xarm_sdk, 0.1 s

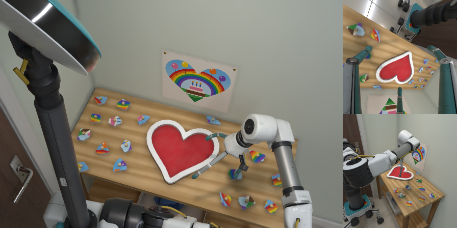R 373 -346 207, 0 38 -92, 15 91 38, 175, tips 0 -96 200, 83 48 200, -83 48 200. Base. Camera -310 -299 1472, 56 9 -82, 19 -98 2
arm.set_servo_cartesian([372.9, -346.3, 206.8, 157.9, -3.5, 171.9])
arm.set_gripper_position(850)
arm.move_thumb(0.0, -96.2, 199.6)
arm.move_index(83.2, 48.0, 199.6)
arm.move_middle(-83.2, 48.0, 199.6)
base.move(0.0, 0.0, 0.0)

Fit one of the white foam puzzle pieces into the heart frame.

arm.set_servo_cartesian([378.6, -304.1, 179.3, 152.8, -5.3, 176.8])
base.move(0.0, -0.1, 0.0)
